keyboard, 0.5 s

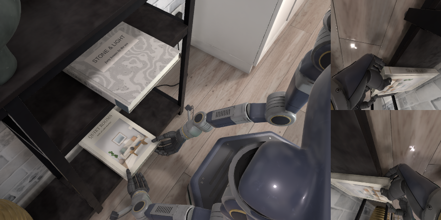R -40 1083 526, -98 7 -18, 9 99 -6, 22, tips 15 29 124, 21 65 125, 4 67 125, -13 66 122, -27 65 109. L -142 1083 387, -35 9 93, -8 -100 6, 21, tips 15 -30 123, 21 -65 125, 4 -67 125, -12 -68 122, -27 -63 109. Camera 1189, 0 84 54, 100 0 0

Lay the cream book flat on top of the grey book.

R> d22 r6 s16 q6 x15 thumb 1 11 -6 index 0 -7 -3 middle 1 -5 -1 ring 1 -2 0 little 0 -3 0 L> d22 r6 s16 i1 e3 l1 x15 thumb 0 -2 0 index 0 2 -1 middle 0 2 0 little 0 2 0
